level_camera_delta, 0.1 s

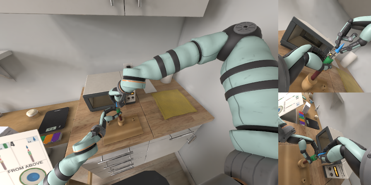R -100 340 303, 0 100 3, -84 -1 54, 0, tips 13 32 104, 14 48 105, 5 38 53. L -101 402 306, 84 7 54, 54 0 -84, 12, tips 12 -25 106, 18 -49 103, 4 -51 102. Base. Camera 674, 1 66 75, 100 -2 0

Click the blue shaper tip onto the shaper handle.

R500501499t501510496i501490496m500499501 L500500500500500500488t500480494i499510496m500510495
